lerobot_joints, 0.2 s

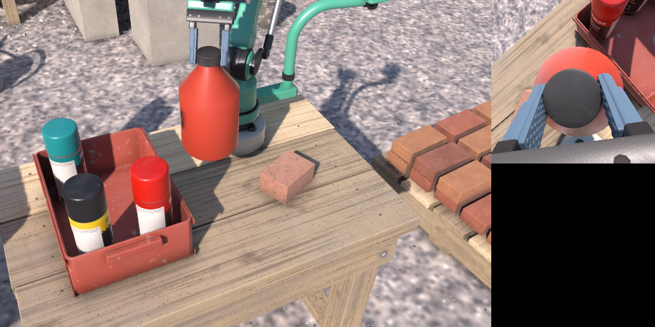R joints 46 -39 50 8 64 163, 160 -133 328, 39 -23 -89, -51 -86 0, 41. Camera 895 -444 782, -67 36 -66, 44 90 4
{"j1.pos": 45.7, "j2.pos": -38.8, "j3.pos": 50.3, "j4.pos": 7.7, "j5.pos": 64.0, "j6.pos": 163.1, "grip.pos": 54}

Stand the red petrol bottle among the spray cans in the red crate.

{"j1.pos": 54.6, "j2.pos": -34.1, "j3.pos": 53.0, "j4.pos": 7.1, "j5.pos": 63.4, "j6.pos": 164.3, "grip.pos": 41}
